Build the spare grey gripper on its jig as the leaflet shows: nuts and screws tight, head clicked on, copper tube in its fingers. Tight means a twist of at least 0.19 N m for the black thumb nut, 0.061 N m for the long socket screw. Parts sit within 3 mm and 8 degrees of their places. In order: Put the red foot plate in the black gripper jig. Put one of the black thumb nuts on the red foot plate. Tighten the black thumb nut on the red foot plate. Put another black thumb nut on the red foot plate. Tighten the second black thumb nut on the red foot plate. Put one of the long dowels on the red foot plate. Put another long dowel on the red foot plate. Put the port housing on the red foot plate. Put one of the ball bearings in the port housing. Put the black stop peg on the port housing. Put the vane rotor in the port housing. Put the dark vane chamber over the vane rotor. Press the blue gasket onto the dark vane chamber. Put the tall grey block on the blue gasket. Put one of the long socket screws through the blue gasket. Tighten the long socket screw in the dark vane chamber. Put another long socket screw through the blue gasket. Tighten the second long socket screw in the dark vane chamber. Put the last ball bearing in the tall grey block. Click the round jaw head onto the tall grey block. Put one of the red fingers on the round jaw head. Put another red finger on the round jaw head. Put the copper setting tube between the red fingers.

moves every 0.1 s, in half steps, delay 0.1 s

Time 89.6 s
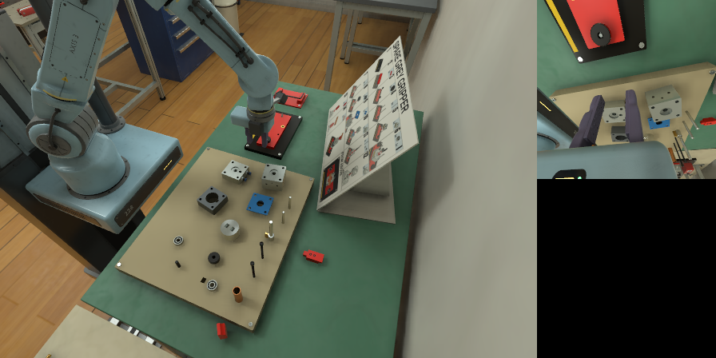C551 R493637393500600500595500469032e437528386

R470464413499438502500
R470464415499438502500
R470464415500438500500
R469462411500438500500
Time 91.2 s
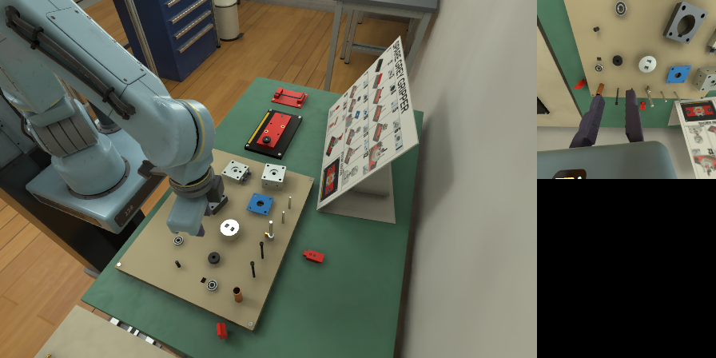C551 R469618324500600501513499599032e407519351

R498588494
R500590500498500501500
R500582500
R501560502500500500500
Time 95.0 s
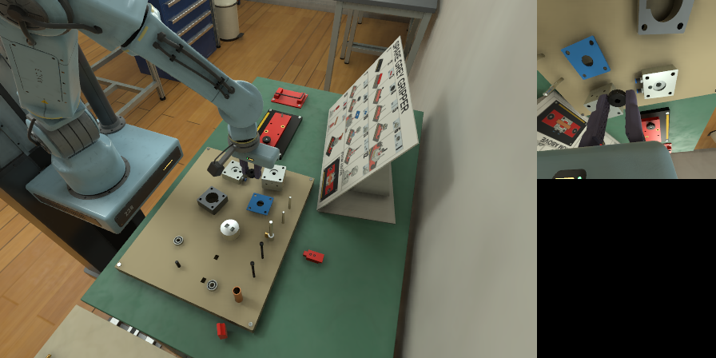C551 R486637372500600500407500536024e429529352

R531498591500430500500
R532500593502428499500e544528514
R532500593502430499500e546530515
R531500589500432500500
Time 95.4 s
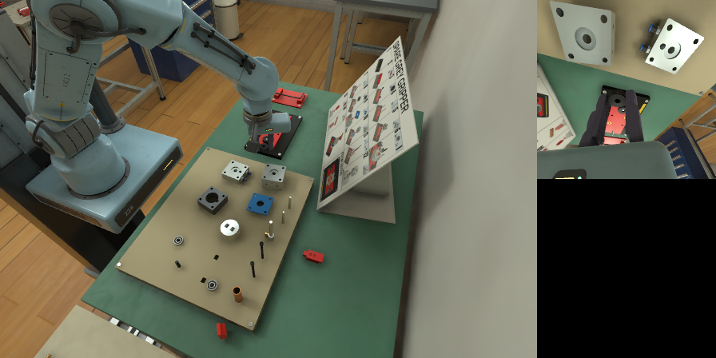C551 R492637393500600500402500482024e439533356

R529500591500430500500
R530500595500430500500
R531498591500430500500
R531498591500430500500
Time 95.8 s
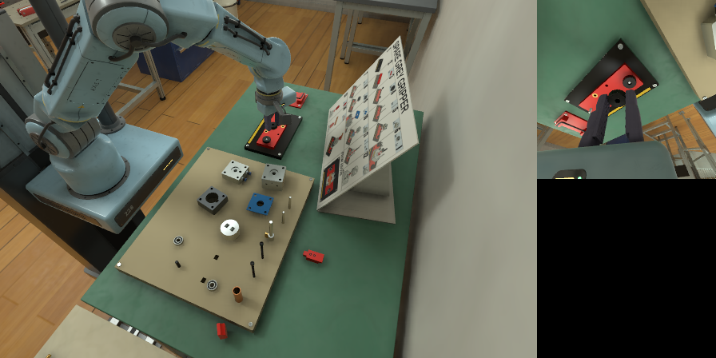C551 R499637413500600500425500434024e449540363

R532500593502430499500
R531502589502432499500
R525512578500438500500
R521524563500448500500
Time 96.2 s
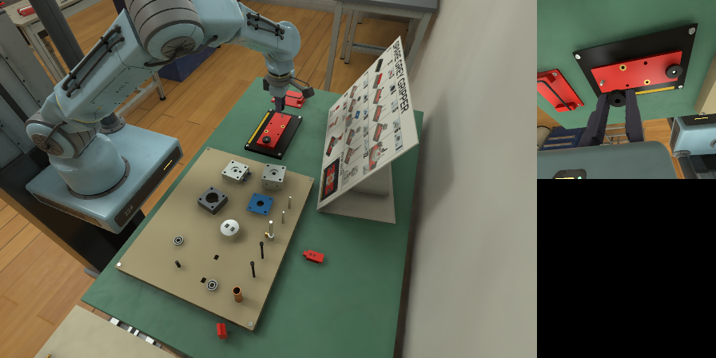C551 R506637433500600501469501405024e459549374

R512530534500470500500
R504530513
R501522504
R501510502
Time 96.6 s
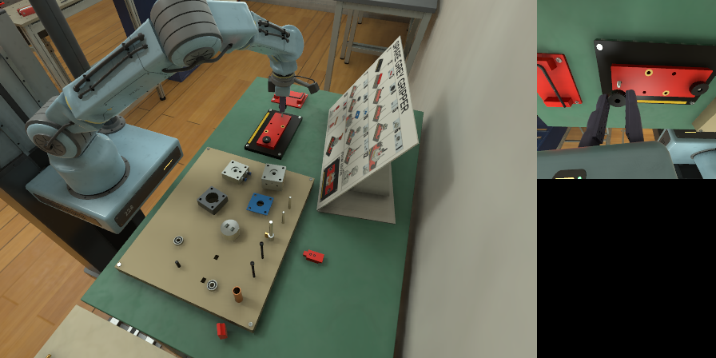C551 R508643440499600501487501401024e464556380

hold
hold
R498510501
R496520501e509514495
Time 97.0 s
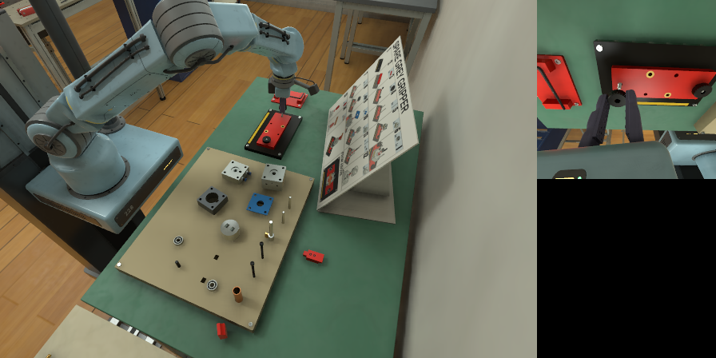C551 R508644440500600501487501401024e465557381

R496522501
R499516498
R500514500
R500514500
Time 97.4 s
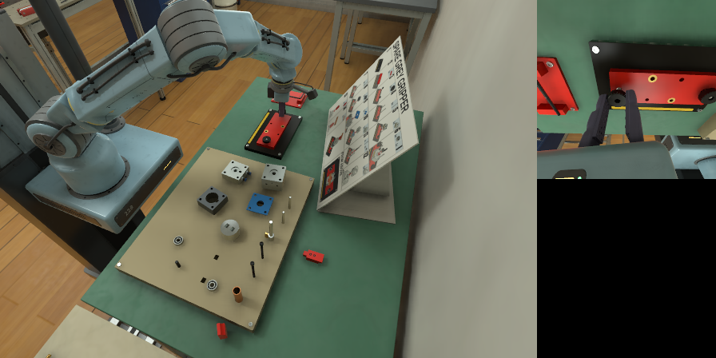C551 R508648440500600501487501401024e466559380

R500508500
hold
hold
R494504502500542500500
R491504505500582500500
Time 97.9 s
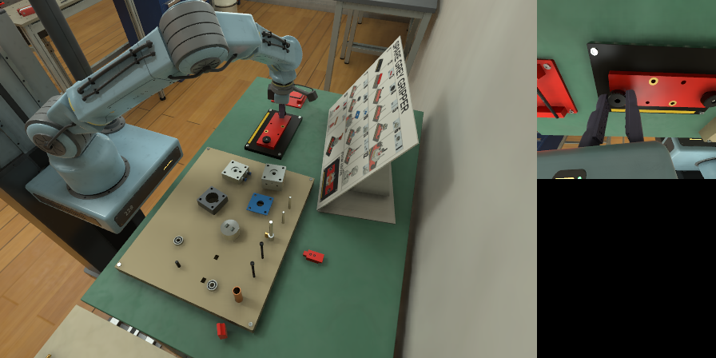C551 R508649440500600501486501401024e467560380

R492504507500596500500
R492502507500598500500
R494502508500600500500
R495502510500602500500e491490519
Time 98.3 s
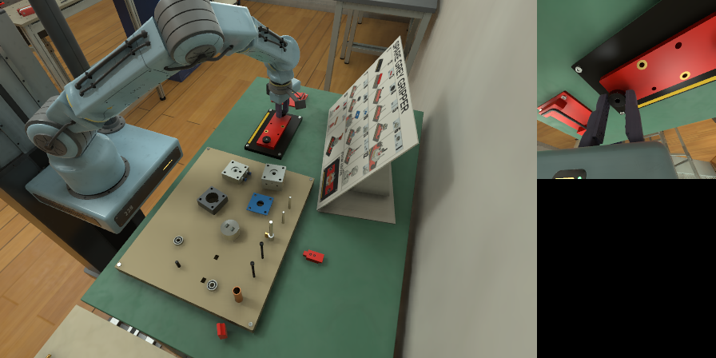C551 R506649441500600501428500431024e464556384

R497502511500600500500
R500502513502602499500
R503502511502600499500
R505502511500604500500
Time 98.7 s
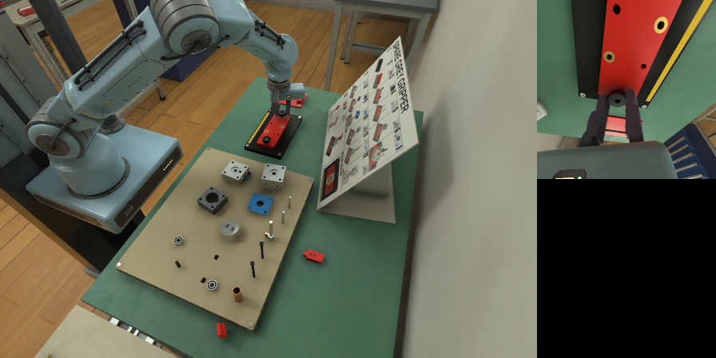C551 R505649443500600501400500500024e462554389

R507502510500604500500
R509500508500600500500
R511500507500600500500
R512500505500604500500e493496527
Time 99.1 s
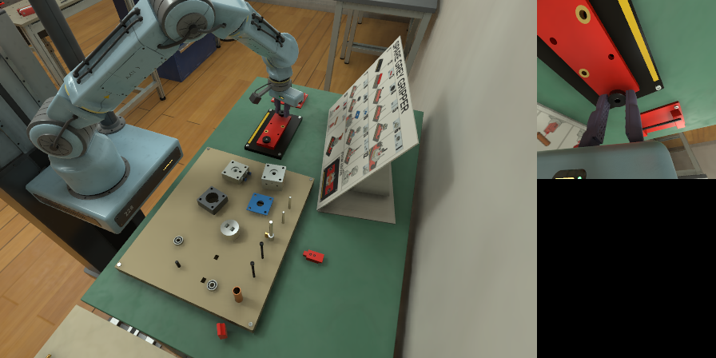C551 R506650445500600501429499570024e460551396

R513500502500602500500e495498525
R513500502500602500500e492496528
R514500498499602498500e490496528
R513500496501602498500
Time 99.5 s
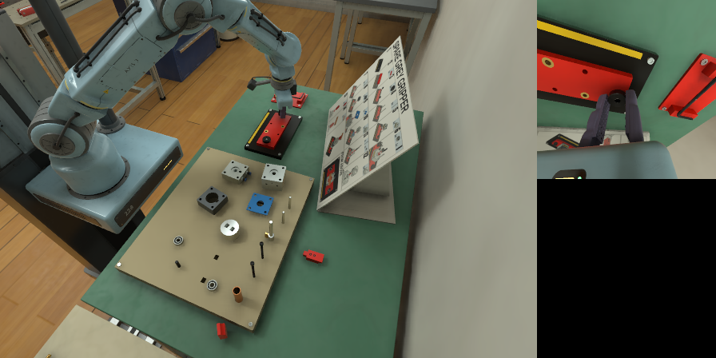C551 R508650446500600500499500600024e458551402

R513498494502602499500
R512498492500600500500
R510498491500602500500
R509498489500602500500
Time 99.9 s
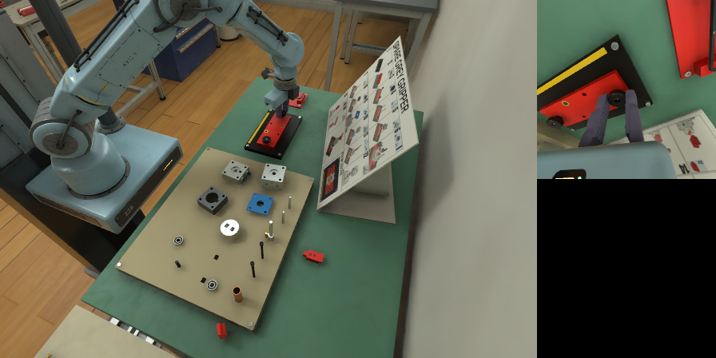C551 R510650445500600500569500572024e456550408

R507498488500602500500
R505498488499602498500
R502498487500602500500e486494523
R500498487500602500500e487496520
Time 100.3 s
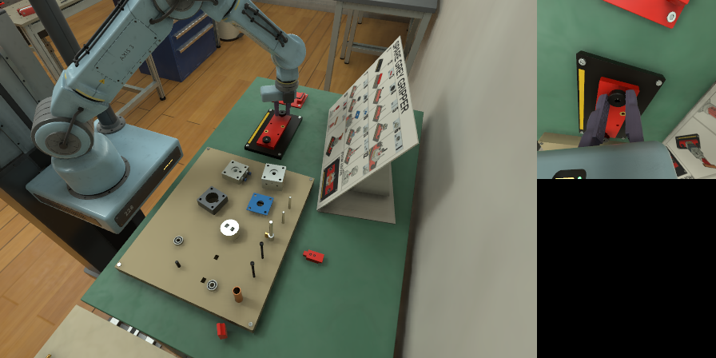C551 R511650443499600500600501503024e453549414

R498496488500602500500
R497496490500600500500
R498496494499566498500
R499496498499526498515
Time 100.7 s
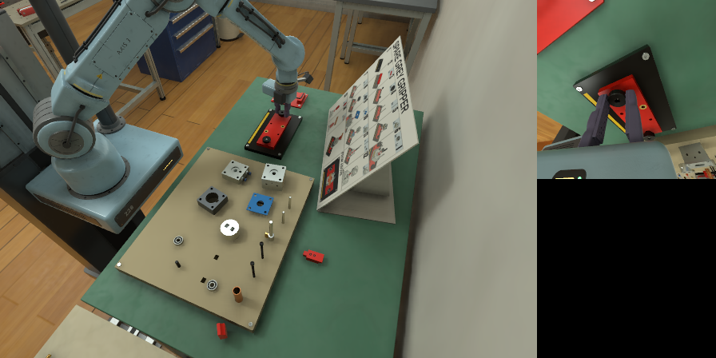C551 R510650441499600500573501432024e450548420

R502496499500504500508
hold
hold
hold
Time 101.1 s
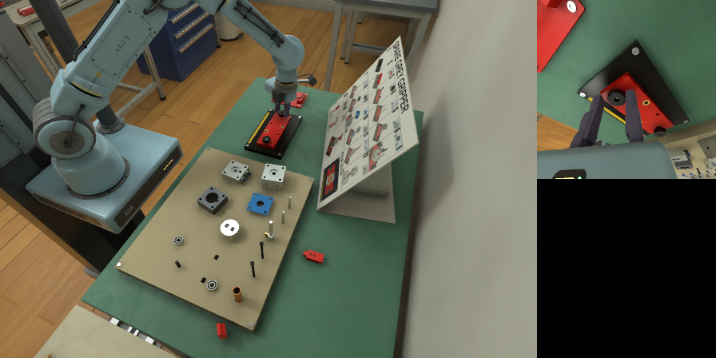C551 R510650441499600500565501424032e449548421

R501500498
R503500495501498498500
R506500500501466498500
R508498506500424500500
R507500510498404501500
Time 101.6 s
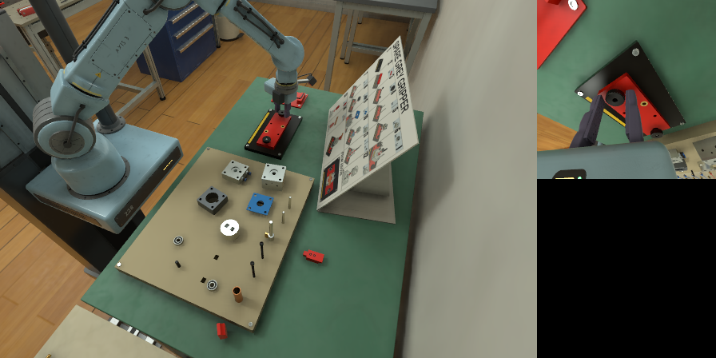C551 R510650441500600501573501432032e449548420

R503502511498398501500
R502500514500400500500
R502500512500398500500e517506468
R497500511498400501500e516506470
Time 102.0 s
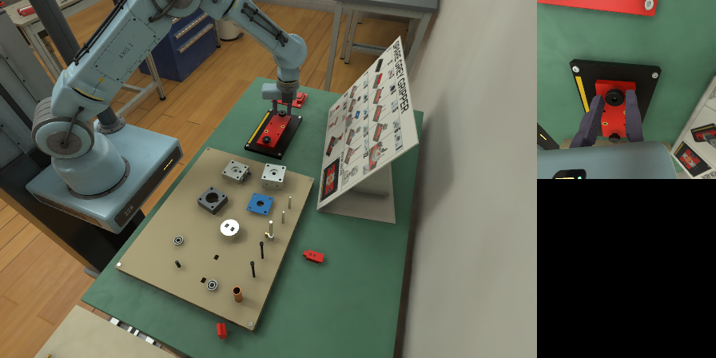C551 R512650443500600501600500501032e453549414

R493502512498400501500
R491502513500398500500
R490502509500398500500
R489500505500398500500
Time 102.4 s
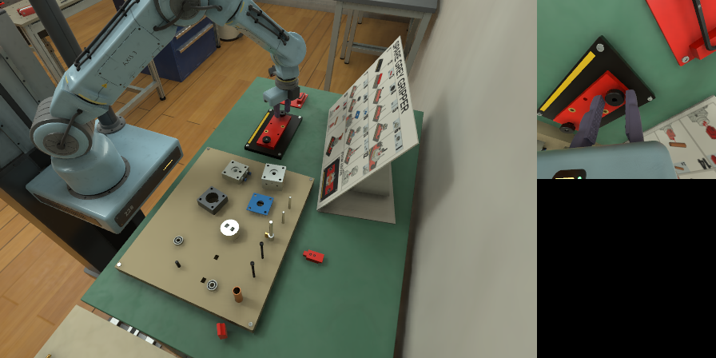C551 R511650446500600500571500570032e456550408

R487500504500400500500
R488500502500400500500
R487500500500398500500
R487502498498402501500
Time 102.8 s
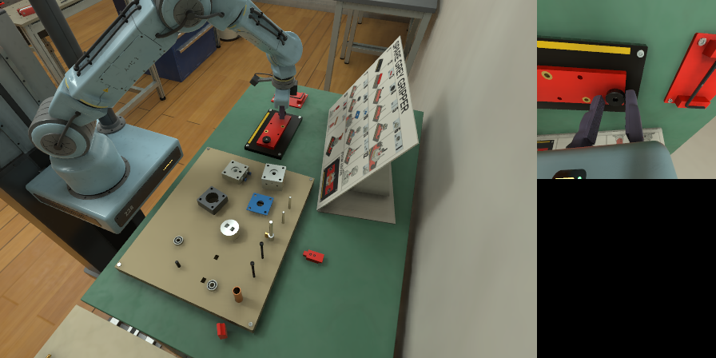C551 R508649447500600501500499600032e458551403

R488500495499400498500e510504470
R489500493500400500500e512506463
R491502490500400500500
R493502492500398500500
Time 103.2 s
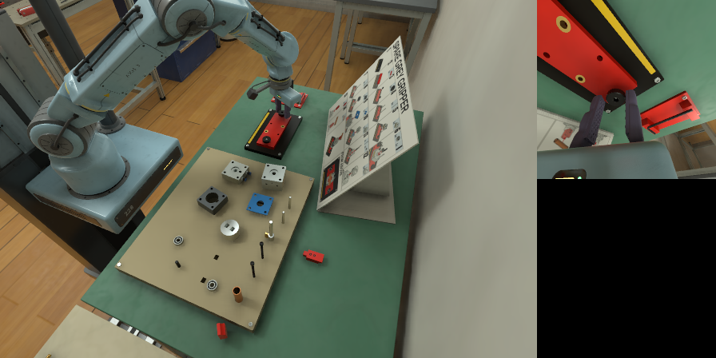C551 R505649445500600501431500572032e460551396

R495500489500398500500
R496500487500400500500
R498500486500400500500
R502502487500400500500
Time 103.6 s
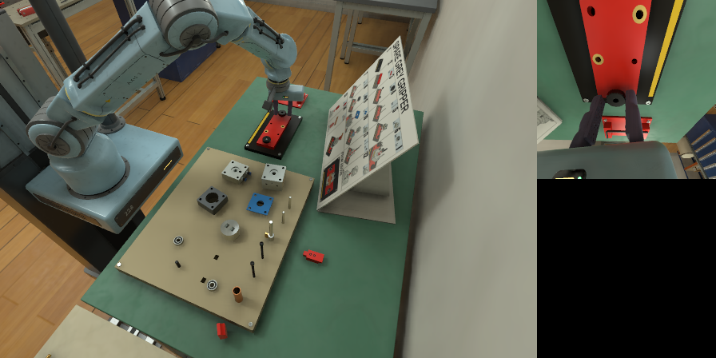C551 R504649443500600501400500503032e462553389

R505502488500398500500
R507500489500400500500e512520471
R508500491500404500500e513520473
R510502493500404500500
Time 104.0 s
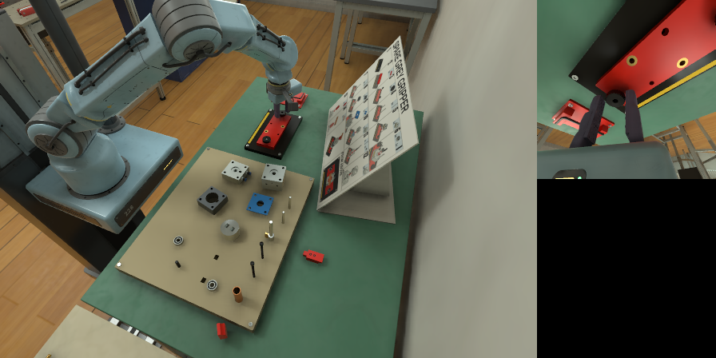C551 R505649441500600501427501432032e464556383

R512500498500404500500
R509500502500428500500
R504500501500468500500
hold
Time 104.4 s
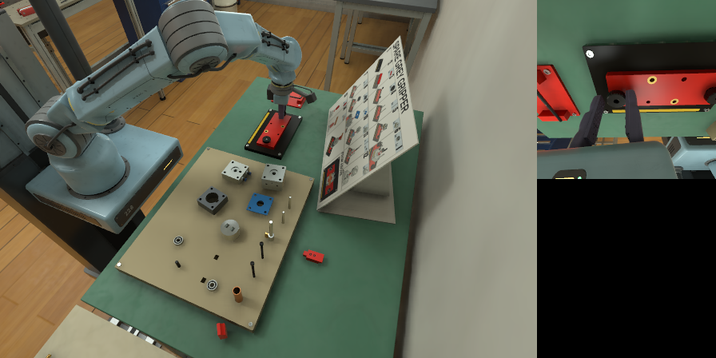C551 R508650440500600501484501401032e466560380

hold
R500500500500502500468
hold
hold
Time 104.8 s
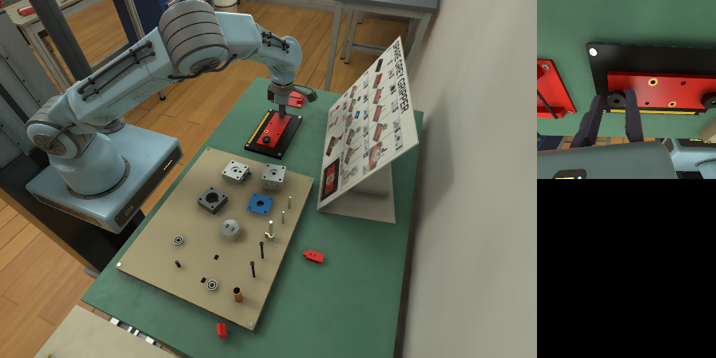C551 R508650440500600501486501401030e467560380

hold
R498500501500510500500
R494500502500544500500
R492500502500580500500
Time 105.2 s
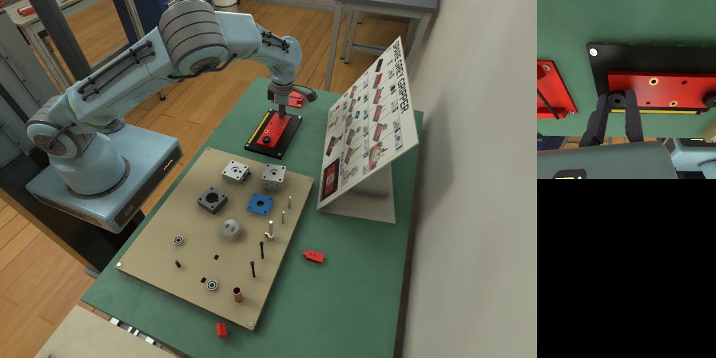C551 R508649440500600501483501401023e466560381

R491500505500596500500e494488514
R492500507500596500500
R494500508500598500500
R495500510500600500500
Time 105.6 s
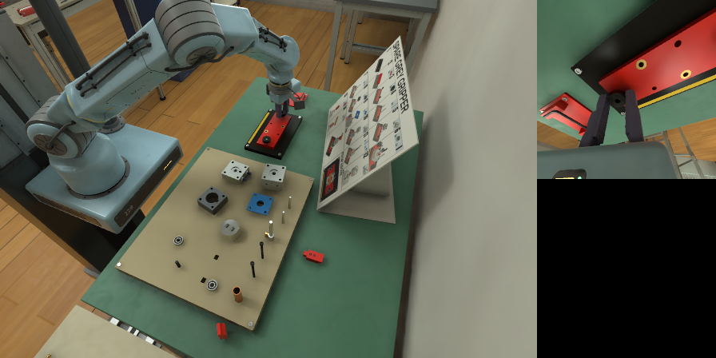C551 R506650441500600501426501433023e465557384

R497500509500600500500
R499500511500602500500
R501500510500602500500
R503498510500600500500e492494523
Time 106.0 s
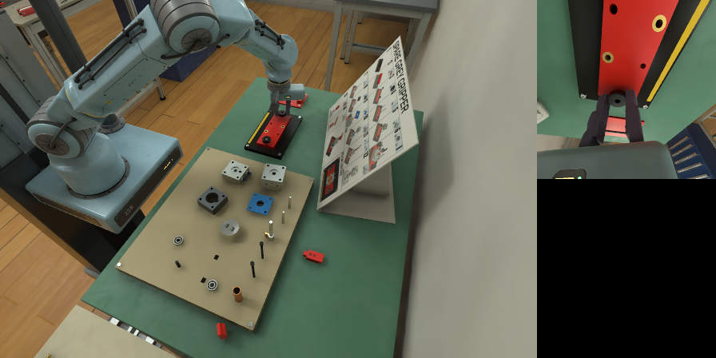C551 R505650443500600501400500504023e462553390

R507498508500600500500
R509498508500600500500
R511498507500602500500
R512498505502600499500
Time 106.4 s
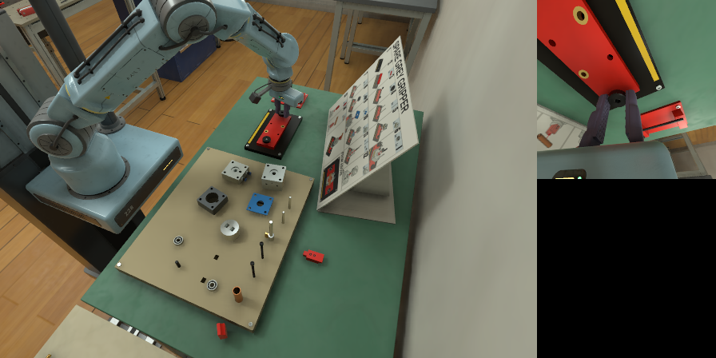C551 R506650445500600500431499572023e460552396

R511498503501602498500
R513498500499602498500
R512496498500600500500
R513496496500602500500e492498521
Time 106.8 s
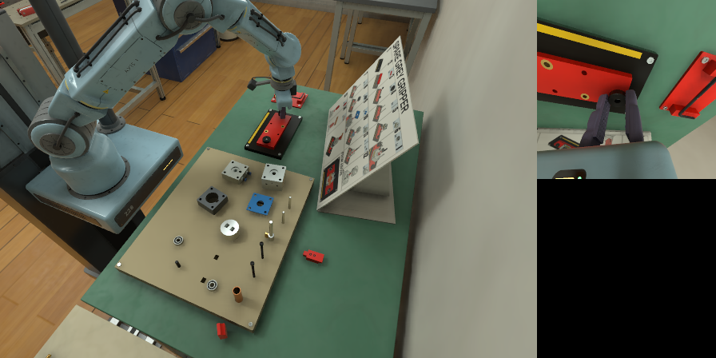C551 R508650446500600501501499600023e458551402

R513496494500602500500e492498521
R510496493500602500500e490494524
R510496491500602500500e488494524
R508496491500602500500e487494525
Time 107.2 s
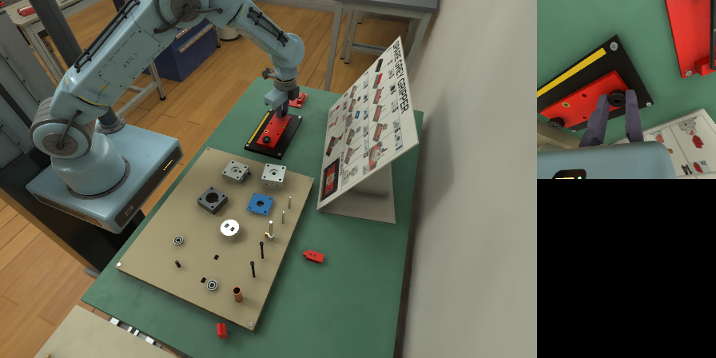C551 R510650445499600501571500571023e456550408

R507496489500602500500e487494525
R505496488500600500500e485494525
R503494489500602500500e483494526
R501494489499602498500e483494526
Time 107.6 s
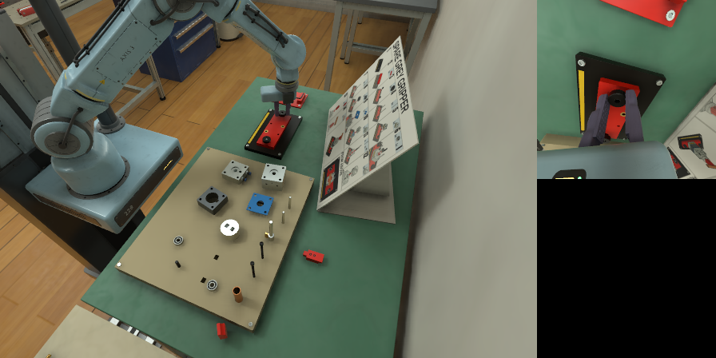C551 R511650443499600501600501501023e453549413

R499494490499602498500
R497494490502598499500
R498494494502562499500
R501494498500522500515
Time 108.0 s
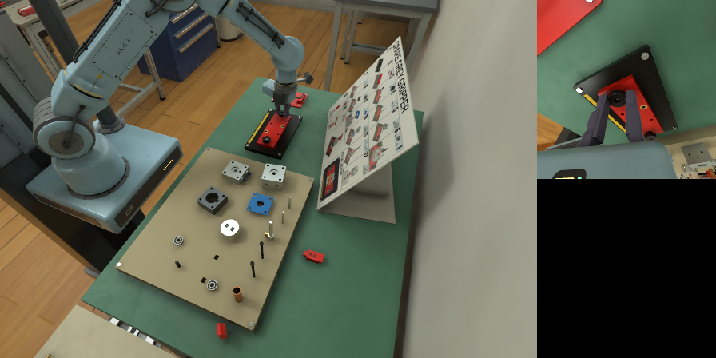C551 R510651441499600501572501431023e450548419

R502494499500504500509
hold
hold
hold
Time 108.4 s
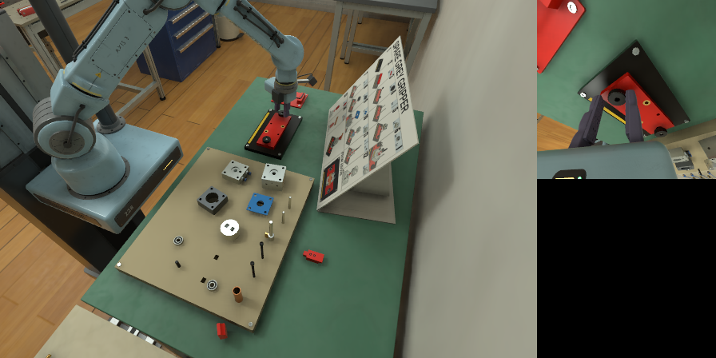C551 R510650441500600501565501424032e449548420

R501502498
R505500494500494500500
R506500500500460500500
R506502507500422500500
